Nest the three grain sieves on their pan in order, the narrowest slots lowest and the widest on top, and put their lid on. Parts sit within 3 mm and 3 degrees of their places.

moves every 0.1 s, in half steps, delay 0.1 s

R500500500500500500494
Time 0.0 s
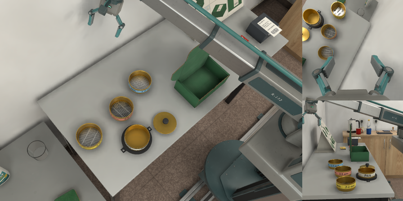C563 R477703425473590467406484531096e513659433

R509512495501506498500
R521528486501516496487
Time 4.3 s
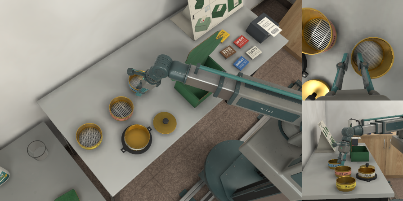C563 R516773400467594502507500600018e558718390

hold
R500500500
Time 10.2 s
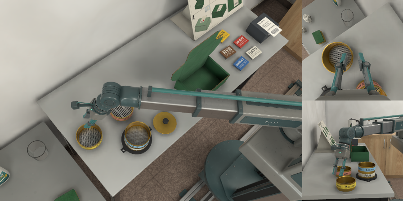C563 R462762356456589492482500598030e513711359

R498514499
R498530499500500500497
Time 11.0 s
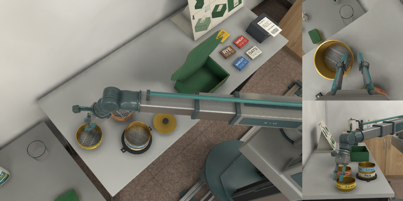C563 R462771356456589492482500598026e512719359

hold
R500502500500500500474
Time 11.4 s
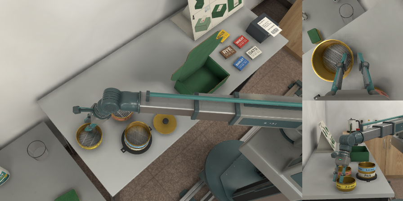C563 R462773356456589492482500598026e512720359

hold
hold
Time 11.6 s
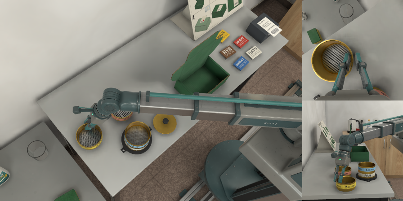C563 R462773356456589492482500598009e512720359

hold
hold
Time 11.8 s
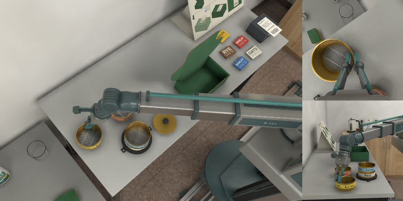C563 R462773356456589492482500598005e512720359

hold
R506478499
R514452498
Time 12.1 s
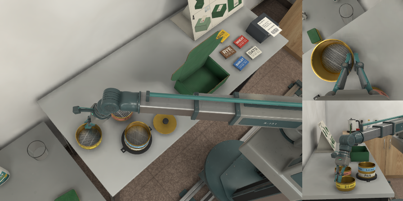C563 R462773356456589492482500598004e512720359

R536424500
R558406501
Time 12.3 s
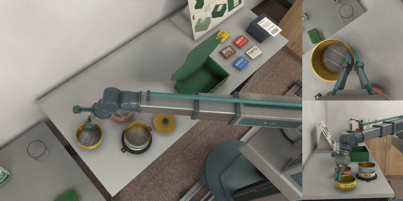C563 R463770356456589492482500598004e513718359

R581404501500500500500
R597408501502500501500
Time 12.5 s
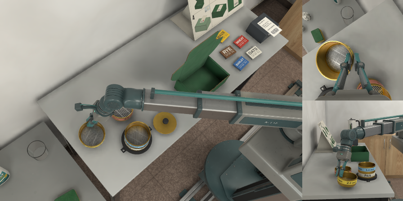C563 R467764356456589492482500598010e517712359

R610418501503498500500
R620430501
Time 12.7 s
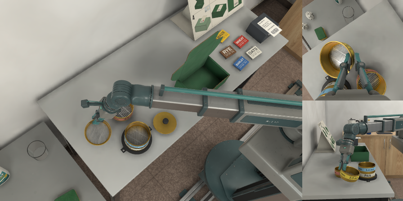C563 R474756356456589492482500598009e524706359

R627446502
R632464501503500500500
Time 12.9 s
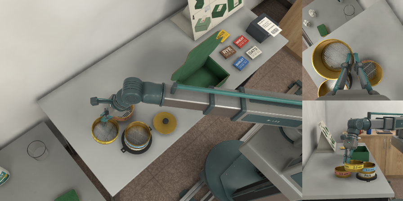C563 R483750356456589493482499598004e533701358

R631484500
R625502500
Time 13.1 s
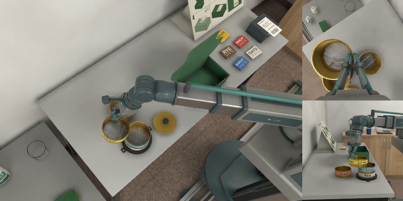C563 R493746356456589493482498598004e543698358

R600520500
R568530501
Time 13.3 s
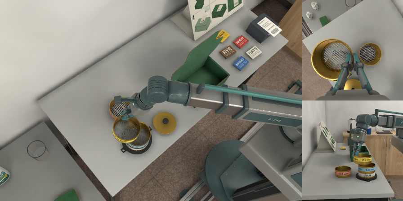C563 R503746356455589494482497598004e553698358

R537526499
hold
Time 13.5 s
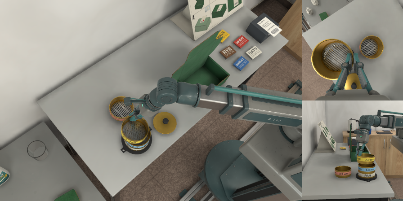C563 R510748356455589494482497598004e560700358

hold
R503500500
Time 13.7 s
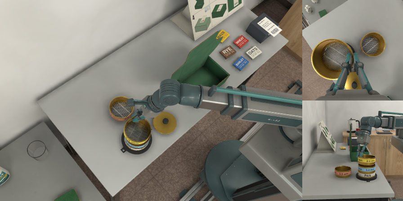C563 R512750356456589494482497598004e562701358

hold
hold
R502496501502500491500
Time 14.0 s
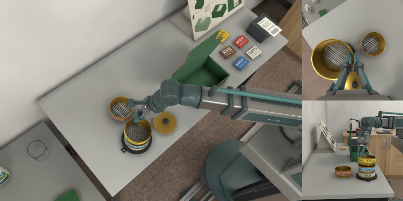C563 R512750356456589494482497598004e562701358

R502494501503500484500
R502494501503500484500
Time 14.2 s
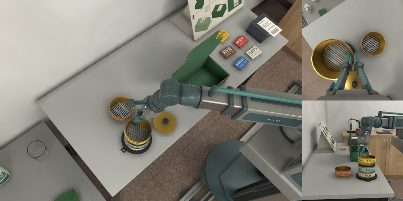C563 R512750356457590495482497598004e562701357

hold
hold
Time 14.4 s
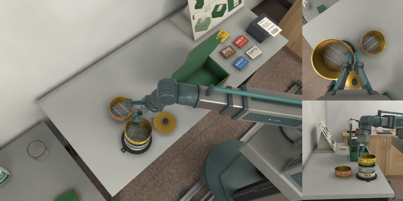C563 R512749356462592496481497598004e559699357

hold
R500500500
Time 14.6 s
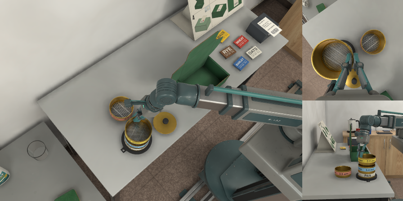C563 R512749356463593496482497598004e558699357

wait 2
R500506500500500500500
R500514500
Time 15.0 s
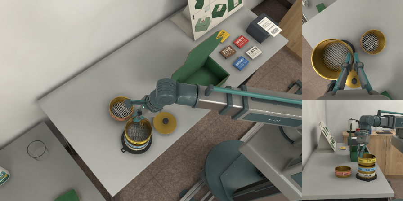C563 R512750356463593496482497598004e558699357

R500520500
R500520500
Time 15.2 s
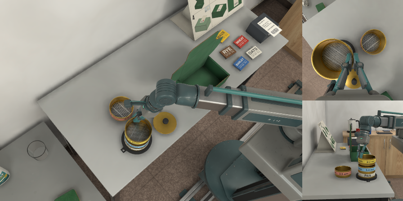C563 R512751356463593496482497598004e558700357

R500518500
R500512500
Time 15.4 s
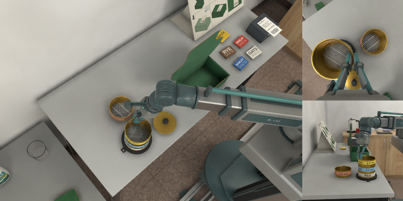C563 R512753356463593496482497598004e558701357

R500508500
R500504500501500498521
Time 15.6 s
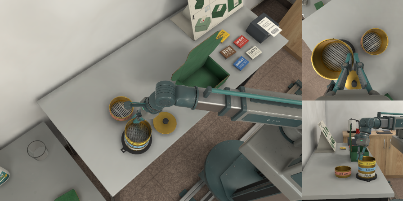C563 R512754356463593496482497598004e558702357

hold
hold
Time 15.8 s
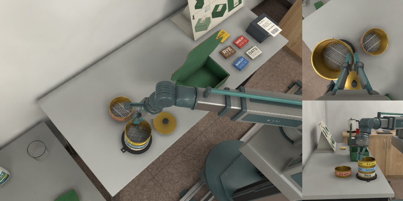C563 R512754356463593496481497598008e558703357

R500502500500500500500
hold
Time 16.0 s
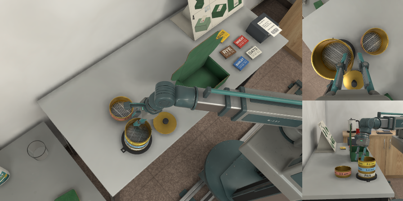C563 R512754356463593497481496598027e558703357

hold
hold
hold
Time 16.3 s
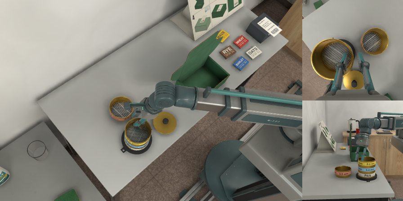C563 R512754356463593496481496598027e558703357

R499478502
R495460509
R484446533499502502500
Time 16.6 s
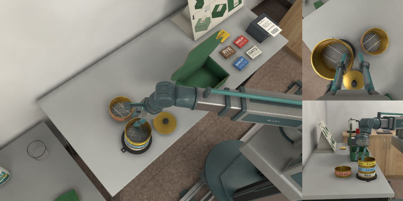C563 R512754356463593496481496598027e558702357

R471450562499506502503
R460478586498512503500
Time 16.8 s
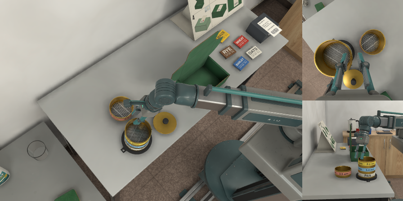C563 R512749358463593496482497598027e557699358

R451508599498516506500
R449534605497518507500
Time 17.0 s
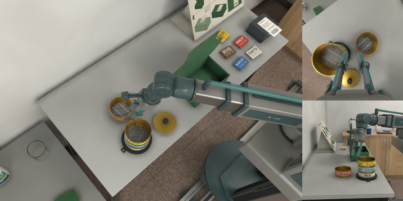C563 R509746364462593497484497599027e555697363

R449550605497520507500
R453560598495518506500
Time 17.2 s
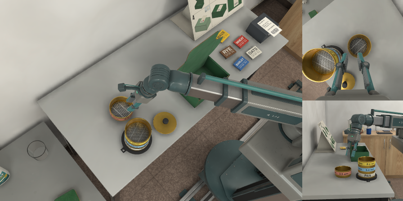C563 R505748372461592498489498599028e552698369

R457564589496518505500
R469562567
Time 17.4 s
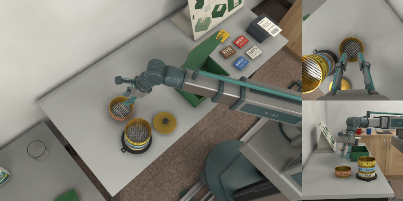C563 R501753380459591498494499600030e549702376

R478552547500508503500
R490536525500504503500
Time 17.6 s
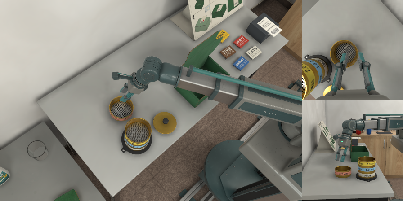C563 R498758386458591499498500600030e546707381

hold
hold
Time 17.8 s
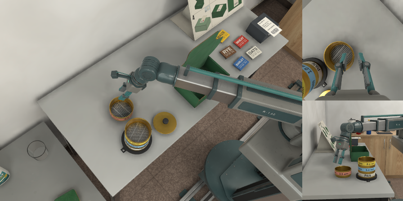C563 R496761389457590500500500600030e545710383

hold
hold
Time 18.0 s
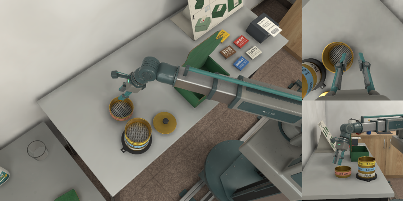C563 R496762389457590500500500600030e545711383

R498514499
R498530499500500500497
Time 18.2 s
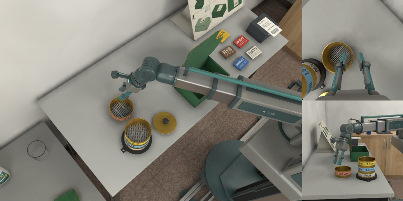C563 R496762389457590500500500600030e545711383

R498544499
R500548500500500500496
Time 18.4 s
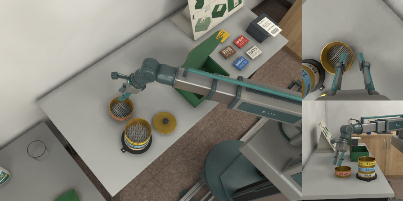C563 R496765389457590500500500600027e545712383

R500544500
R500536500
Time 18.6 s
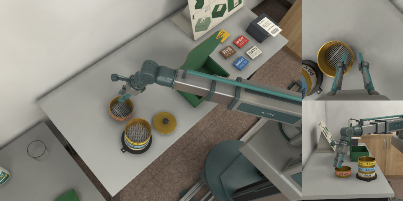C563 R496769389457590500500500600026e545716383

R500522500
hold
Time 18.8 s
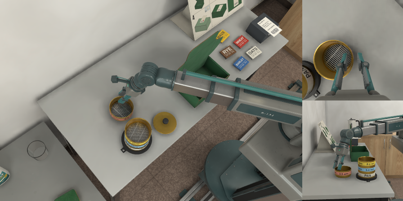C563 R496772389457590500500500600026e545718383

hold
R500502500500500500474
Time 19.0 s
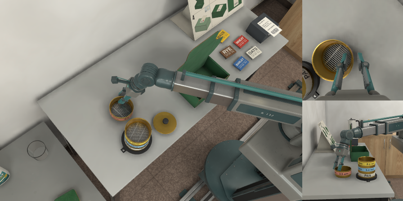C563 R496772389457590500500500600026e545719383

hold
hold
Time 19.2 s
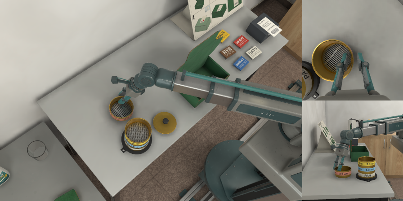C563 R496773389457590500500500600026e545720383

hold
hold
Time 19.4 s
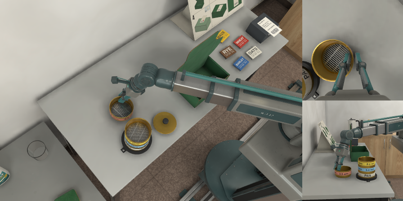C563 R496773389457590500500500600008e545720383

hold
hold
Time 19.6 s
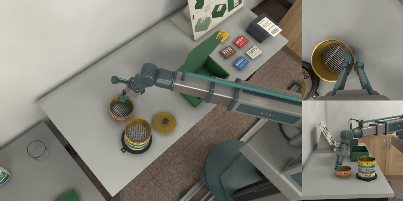C563 R496773389457590500500500600005e545720383

hold
R500476500
R500448500
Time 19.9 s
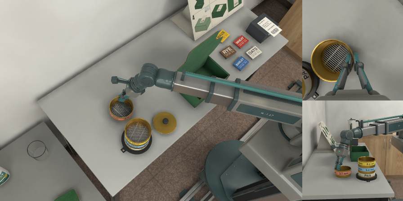C563 R496773389457590500500500600004e545720383

R500412500500496500500
R502388497500494500500
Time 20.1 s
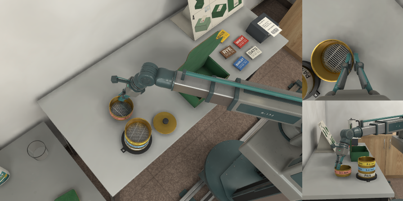C563 R496770389457590500500500600004e545717383

R506372487500490500500
R511370473500488500500
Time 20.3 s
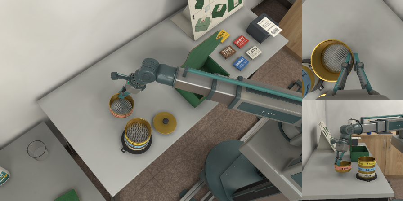C563 R496762389457590500498500600004e545711383

R524380448500486500500
R536400423502484501500
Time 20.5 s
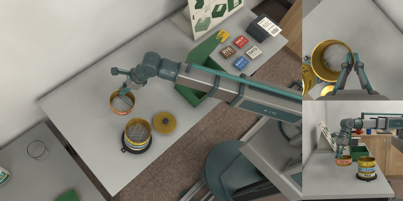C563 R497752388457590499496499600004e545702382

R549430401502484501500
R554456387502486501500
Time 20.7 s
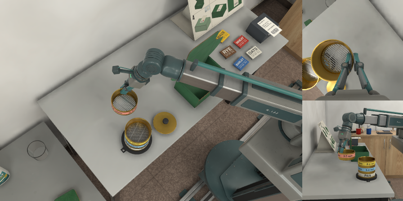C563 R499743383457590497491499600004e548694379

R557480381500486500500
R556498386500488500500
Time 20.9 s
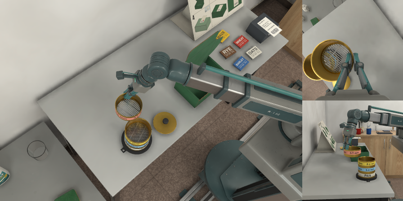C563 R503738374457590496487498599004e552691372

R545514408
R532524434500494500500
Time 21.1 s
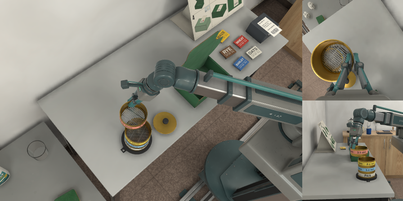C563 R508738365457590495484498599004e557690364

R517522463
hold
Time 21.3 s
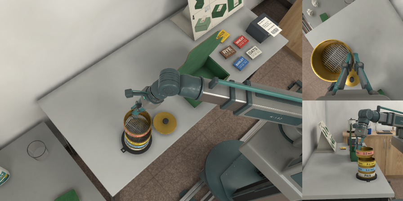C563 R511739358457590495482497598004e560692359

hold
hold
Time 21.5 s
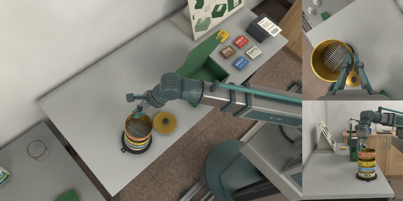C563 R512741356457590494481497598004e561693358

hold
R501506498
R501512498
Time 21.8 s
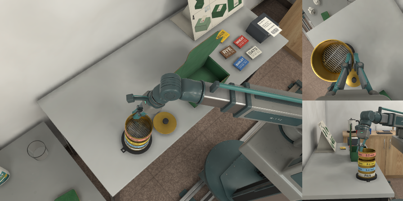C563 R512741356457590494481497598004e561693358

R501520498
R500520500
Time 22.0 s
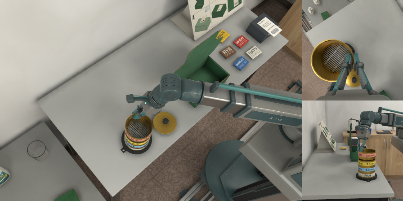C563 R512742356457590494481497598004e561694358

R500518500
R500514500
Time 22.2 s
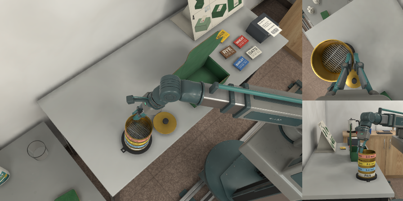C563 R512744356457590494481497598004e561696358

R500510500
R500506500498500499521
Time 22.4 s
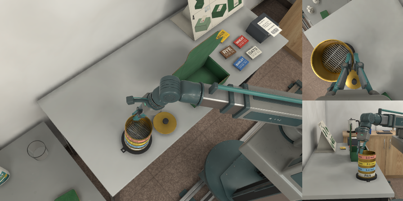C563 R512745356457590494481498598004e561697358

hold
hold
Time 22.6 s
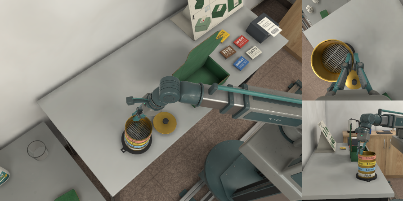C563 R512746356457590494481497598004e561697358

hold
hold
